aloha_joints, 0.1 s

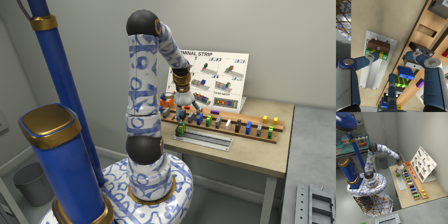R joints -38 18 -13 119 5 41 12, 412 174 68, 5 1 -100, 98 17 5, 68, tips 0 -40 144, 37 22 147, -37 21 147. Torso joints 480. Base. Camera -259 -495 675, 56 65 -51, 72 -68 -9
[-0.665, 0.315, -0.225, 2.085, 0.084, 0.708, 0.217, 0.48, 0.000, -0.040, 0.144, 0.037, 0.022, 0.147, -0.037, 0.021, 0.147, 0.480, 0.000, 0.000, 0.000]

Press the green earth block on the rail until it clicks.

[-0.671, 0.329, -0.227, 2.112, 0.078, 0.642, 0.228, 0.49, 0.000, -0.042, 0.147, 0.037, 0.022, 0.147, -0.037, 0.021, 0.147, 0.479, 0.000, 0.000, 0.000]
